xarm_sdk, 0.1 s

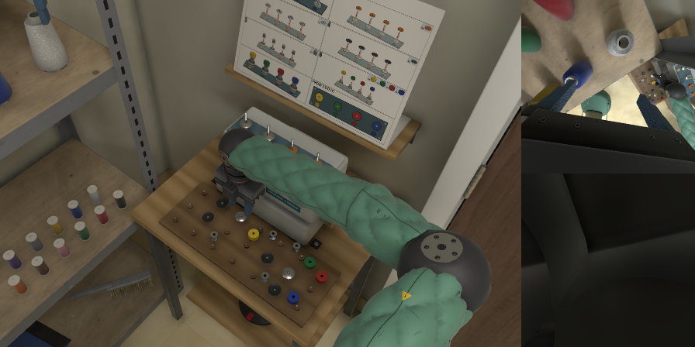R 841 -389 767, 0 0 -100, -66 -75 0, 38. L 902 -9 1260, 0 0 -100, 0 -100 0, 110. Camera 178 -373 1715, 63 -6 -78, -7 -100 2
right.set_servo_cartesian([841.5, -388.8, 766.9, 179.9, 0.1, -41.5])
right.set_gripper_position(294)
left.set_servo_cartesian([901.6, -9.4, 1260.4, -179.9, 0.0, 0.0])
left.set_gripper_position(850)

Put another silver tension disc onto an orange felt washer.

right.set_servo_cartesian([841.9, -390.4, 750.7, 180.1, 0.0, -41.5])
left.set_servo_cartesian([901.6, -9.3, 1260.1, -180.0, 0.0, 0.0])
